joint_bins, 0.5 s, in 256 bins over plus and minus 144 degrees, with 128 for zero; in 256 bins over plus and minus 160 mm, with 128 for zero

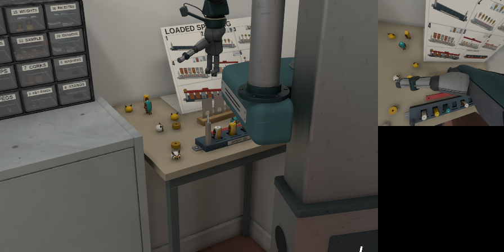R joints -18 30 115 35 45, 453 161 173, -54 28 -80, 71 -37 -60, 52, tips 92 4 99, 23 69 100, 4 71 105. Torso joints 720. Base. Camera -708 412 551, 90 -15 -42, -17 -98 -2

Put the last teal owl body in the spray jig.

123 134 116 134 170 176 116 121 134 128 128 128 128 128 128 128 128 128 128
